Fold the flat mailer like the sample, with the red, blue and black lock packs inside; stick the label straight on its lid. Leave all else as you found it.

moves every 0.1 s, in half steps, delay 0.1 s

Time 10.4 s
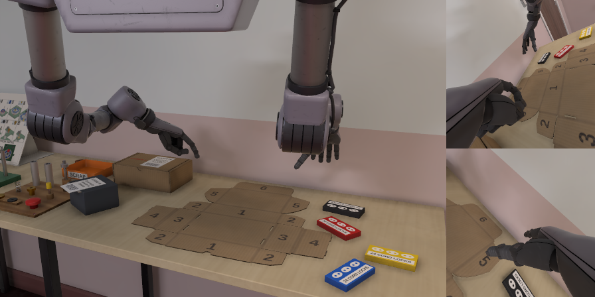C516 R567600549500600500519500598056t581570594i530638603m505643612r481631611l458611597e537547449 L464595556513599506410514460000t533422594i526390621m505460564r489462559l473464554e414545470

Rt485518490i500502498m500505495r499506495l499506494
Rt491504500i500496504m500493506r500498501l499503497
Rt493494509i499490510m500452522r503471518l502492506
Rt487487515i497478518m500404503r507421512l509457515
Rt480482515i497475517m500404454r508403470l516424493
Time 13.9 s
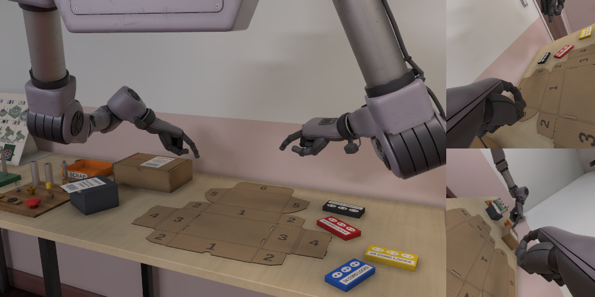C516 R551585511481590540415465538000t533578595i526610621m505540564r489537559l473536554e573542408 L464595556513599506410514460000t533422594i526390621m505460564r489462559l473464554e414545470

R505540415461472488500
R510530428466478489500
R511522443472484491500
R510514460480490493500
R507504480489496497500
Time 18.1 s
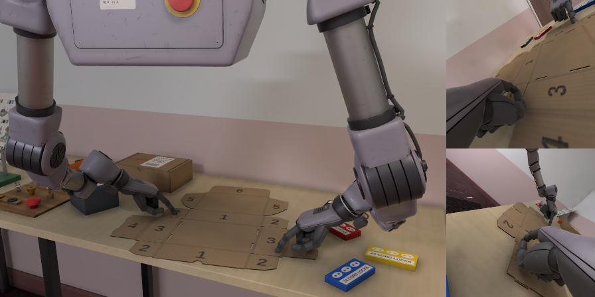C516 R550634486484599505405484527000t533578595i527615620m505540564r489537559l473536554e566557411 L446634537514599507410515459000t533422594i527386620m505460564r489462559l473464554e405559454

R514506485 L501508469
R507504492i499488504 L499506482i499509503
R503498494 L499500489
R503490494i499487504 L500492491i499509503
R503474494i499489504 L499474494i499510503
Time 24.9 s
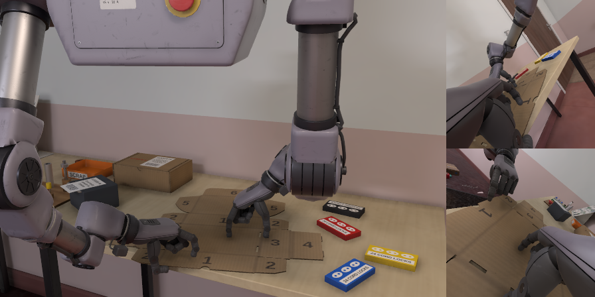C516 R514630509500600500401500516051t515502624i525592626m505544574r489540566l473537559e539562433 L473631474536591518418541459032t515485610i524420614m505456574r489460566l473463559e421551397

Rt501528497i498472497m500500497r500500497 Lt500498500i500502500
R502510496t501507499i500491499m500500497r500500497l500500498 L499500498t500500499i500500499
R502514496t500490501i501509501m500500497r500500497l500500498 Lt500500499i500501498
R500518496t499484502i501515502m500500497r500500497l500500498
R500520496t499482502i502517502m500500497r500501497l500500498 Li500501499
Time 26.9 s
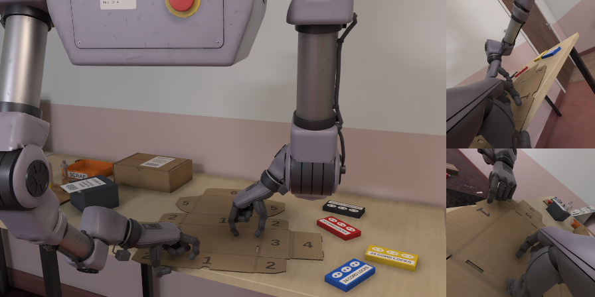C516 R514630510499600500401499516024t518520624i523575625m505544573r489540564l473537558e539562434 L474634479537591518418541459029t516484608i524423610m505456574r489460566l473463559e421554402

L502478508498500501500
L501468511498500504500t499499500
L504458519496500509500
L507450528493500513500
L510450538493500516500
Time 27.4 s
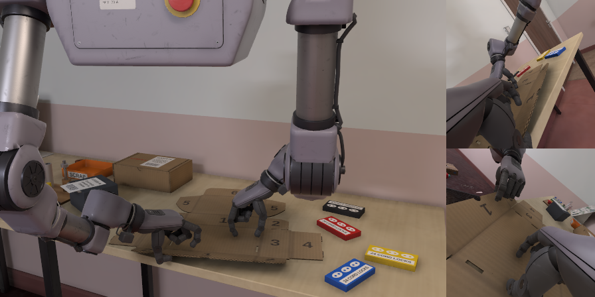C516 R514630510499600500401499516025t518520624i523576625m505544573r489540565l473537558e539562434 L475626482531594515416534458030t517485609i524423610m505456574r489460566l473463559e420553401

L512456550493500516500t498497499
L513466559493500516500
L513480568491500517500t497497499
L513494568492500514500t497497499
L511506560496502509500t497496499
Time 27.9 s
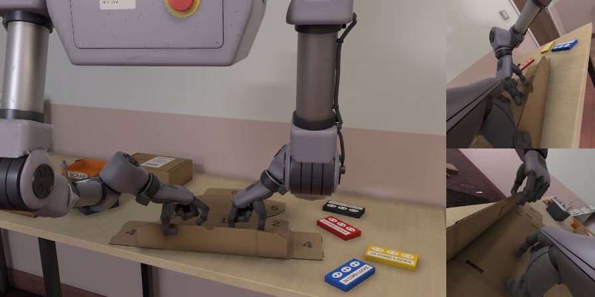C516 R514630510499600500401499517025t518520624i523577625m505544573r489540565l473537558e539562434 L477620497517598508412519456030t516485609i524423610m505456574r489460566l473463559e420558413

L509512548t497496499
L505512534
L501506506501500497500
L493494460502500495500
L485490426505500493500
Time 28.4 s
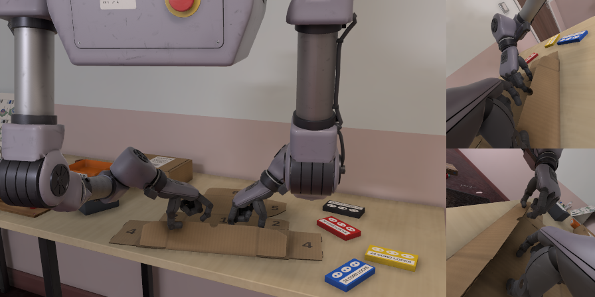C516 R514630510499600500401499516026t518520624i523577625m505544573r489540565l473537558e539562434 L478621501518598508412519456027t514482608i524423610m505456574r489460566l473463559e421559417

L476500417506498490500
L465508430504494491500t500500501
L447510454499488498500t501501501
L432510477495482507500t502502500
L421508494490478515500
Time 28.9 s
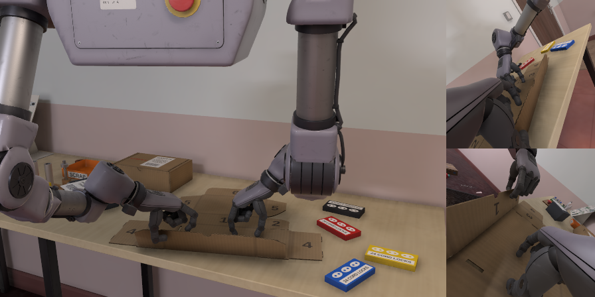C516 R514630510499600500401499517025t518520624i523577625m505544573r489540565l473537558e539562434 L467622487519597511417522449027t515482608i524423610m505456574r489460566l473463559e411552402

L429504501491482517500
L462502501496490509500t500501500
L489502497
hold
hold
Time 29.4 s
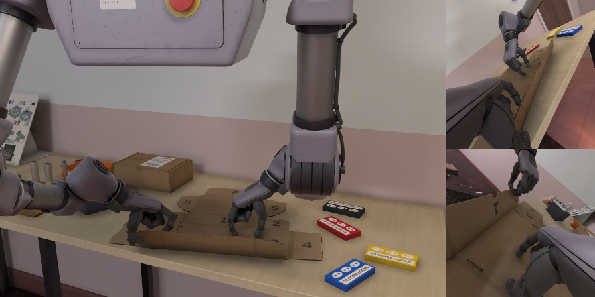C516 R514630510499600500401499516026t518520624i523577625m505544573r489540565l473537558e539562434 L457623488512599508420514441029t515483608i524423610m505456574r489460566l473463559e403551402

hold
hold
L502502495
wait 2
L498500497
hold
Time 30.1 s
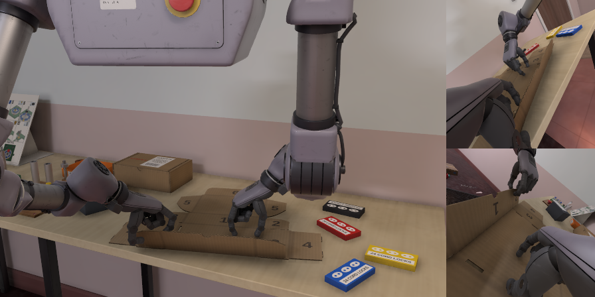C516 R514630510499600500401499516026t518520624i523577625m505544573r489540565l473537558e539562434 L457623487512599508420514441029t515483608i524423610m505456574r489460566l473463559e403550402

hold
L500510512498502501500
L499520531498504501500
L503508546500510500500
L508488551500518500500
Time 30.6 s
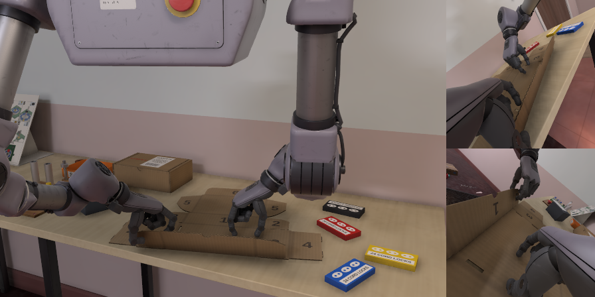C516 R514630510499600500401499517026t518520624i523578625m505544573r489540565l473537558e539562434 L457625493512599508418514444029t515483608i524423610m505456574r489460566l473463559e404554409

L521480553500526500500
L535482554500530500500
L547488538500532500500
L553494516500534500500
L558502497499534498500
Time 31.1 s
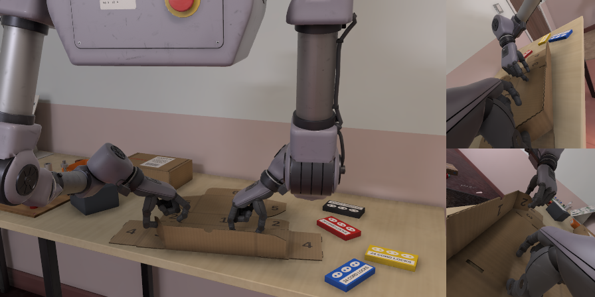C516 R514630510499600500401499516026t518520624i523578625m505544573r489540565l473537558e539562434 L466621504513599505406514468029t516484608i524423610m505456574r489460566l473463559e410560425

L559508487499532498500
L553514477500530500500t500499500
L547516469498528501500
L540516461498526501500
L529514458499520498500
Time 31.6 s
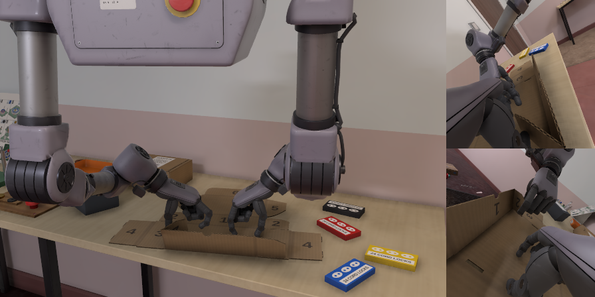C516 R514630510499600500401499516026t518520624i523578625m505544573r489540565l473537558e539562434 L480624499514599501401514495029t515484608i524423610m505456574r489460566l473463559e423562428

L520516459499512498500
L514516467
L488502502500490500500
L460482543500476500500
L440474557500470500500
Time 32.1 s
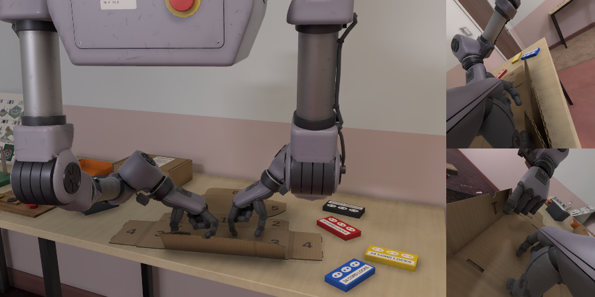C516 R514630510499600500401499517026t518520624i523578625m505544573r489540565l473537558e539562434 L481626495514599501401514495028t515483608i524423610m505456574r489460566l473463559e425562425

L434476546500472500500
L439484530500488500500
L448490525500508500500
L456496525500522500500
L460498527500532500500
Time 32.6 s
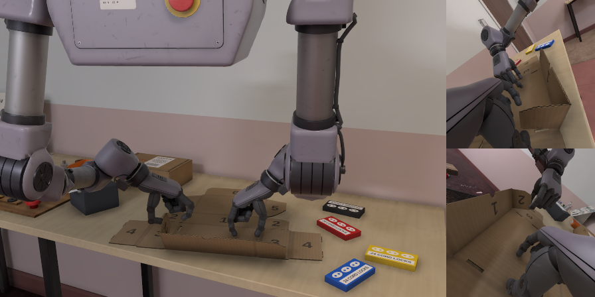C516 R514630510499600500401499516026t518520624i523578625m505544573r489540565l473537558e539562434 L464621508514599502402514489028t515483608i524423610m505456574r489460566l473463559e409561434

L459500525500536500500
L455502526498534501500
L439510523498526501500
L421516522500518500500
L409524517501510502500
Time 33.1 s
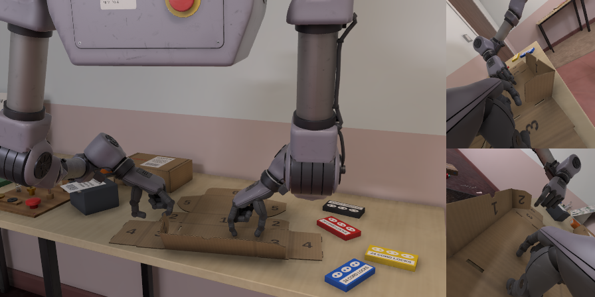C516 R514630510499600500401499516026t518520624i523578625m505544573r489540565l473537558e539562434 L452622514514599498402515514028t515483608i524423610m505456574r489460566l473463559e404560447

L409530517501506502500
L429538513
L454544508
L479532500
L495514498
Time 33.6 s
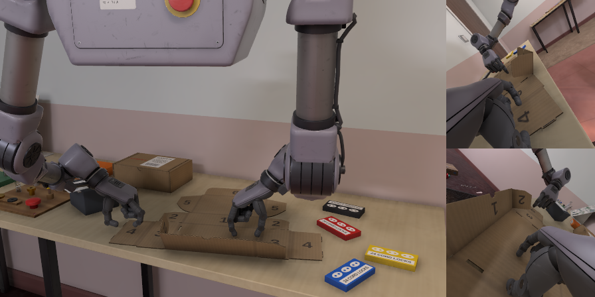C516 R514630510499600500401499516026t518520624i523578625m505544573r489540565l473537558e539562434 L433631518514599497403515518028t515483608i524423610m505456574r489460566l473463559e396556457

hold
hold
L500510496
L501520497
L510516497
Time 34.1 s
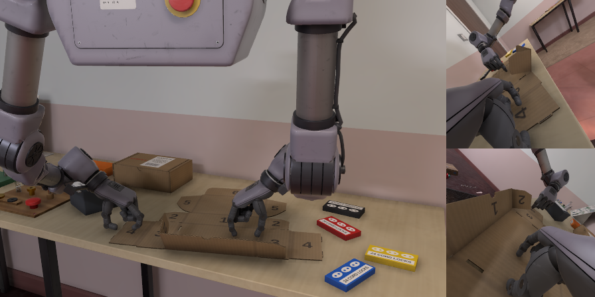C516 R514630510499600500401499516026t518520624i523578625m505544573r489540565l473537558e539562434 L433633519514599497403514518028t515483608i524423610m505456574r489460566l473463559e397556458

L519506494
L521504493t500500501
L517502493
L514498492
L512494493
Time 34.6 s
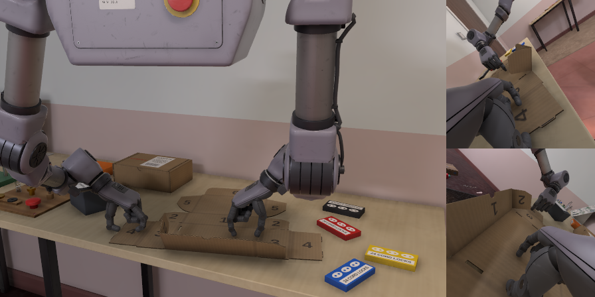C516 R514630510499600500401499516027t518519624i523578625m505544573r489540565l473537558e539562434 L436633518513599498402513518031t516486609i524423610m505456574r489460566l473463559e398557457

L512486493t500496499
L512478493
L517472493t500494498
L521468493t500493497
L527466491
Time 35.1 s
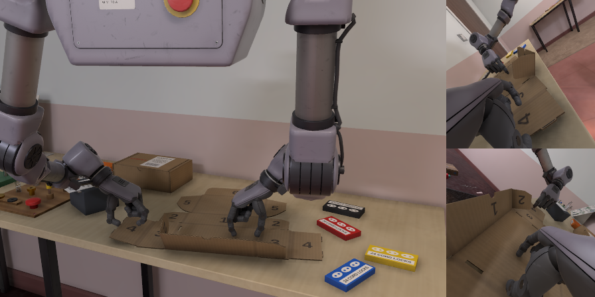C516 R514630510499600500401499516028t518518624i523578625m505544573r489540565l473537558e539562434 L437627518513599498402513518032t516487610i524423610m505456574r489460566l473463559e397556454

L534464490t500492497
L544466489t500492497
L546474488
L513498499t499494498
L478522517
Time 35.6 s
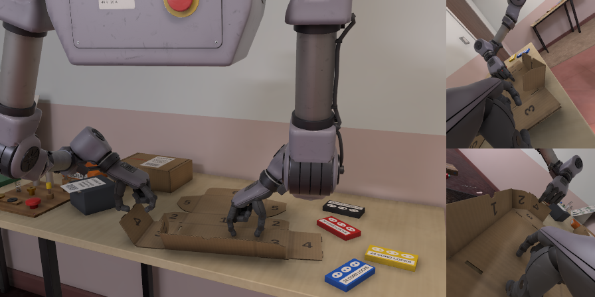C516 R514629510499600500401499516028t518518624i523578625m505544573r489540565l473537558e539562434 L443618517513599498402513518026t517481607i524423610m505456574r489460566l473463559e397557452

L481524543t498498500
L508510562t499501501
L530502573t500504502
L540502571t500504502
L554510559
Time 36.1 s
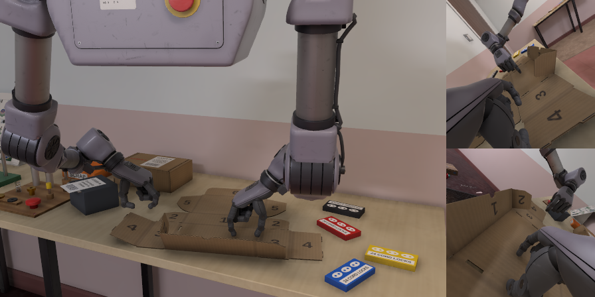C516 R514629510499600500401499516027t518519624i523580625m505544573r489540565l473537558e539562434 L445622534514599497403514518027t515482608i524423610m505456574r489460566l473463559e404555469

L564522544
L561542523
L552554510
L530538499
L510514497
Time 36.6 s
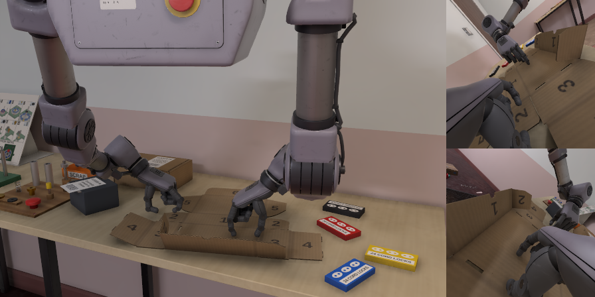C516 R514629510499600500401499516027t518520624i523580625m505544573r489540565l473537558e539562434 L458631541514599497403514518028t515483608i524423610m505456574r489460566l473463559e416552481

L500502496500500500500
hold
L500502496
L499512494
L499518494
L502514495
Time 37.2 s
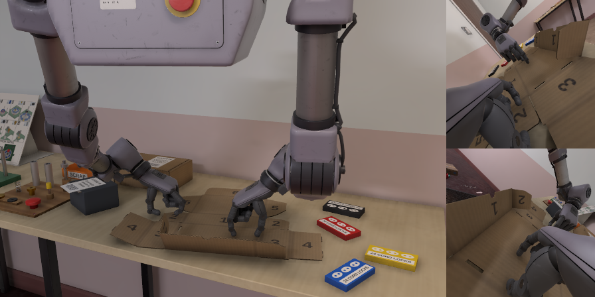C516 R514629510499600500401499516027t518520624i523580625m505544573r489540565l473537558e539562434 L459632541514599497403514518028t515483608i524423610m505456574r489460566l473463559e417552482

L502506496
L510504494t500501500
L518504492
L520504491t500501501
L514504492
